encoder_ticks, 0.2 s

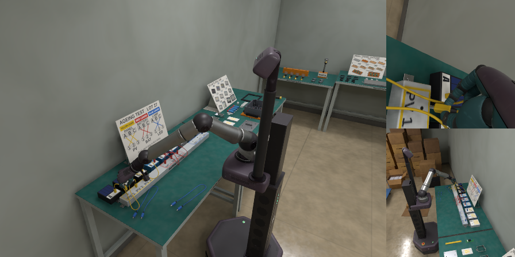R joints -58 58 -20 68 14 15 -26, 569 495 96, 32 -19 -93, 50 86 0, 0, tips 14 36 124, 16 58 125, 7 45 63, -10 43 56, -22 42 51. Torso joints 687. Base. Camera -325 1212 1040, 47 -75 -47, -85 -53 0
1391,2713,1826,2818,2203,2218,1757,0,14,36,124,16,58,125,7,45,63,-10,43,56,-22,42,51,687,0,0,2048

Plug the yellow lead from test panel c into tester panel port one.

1388,2718,1823,2820,2203,2211,1760,0,17,51,119,18,44,120,7,45,63,-10,42,56,-22,42,51,687,0,0,2048
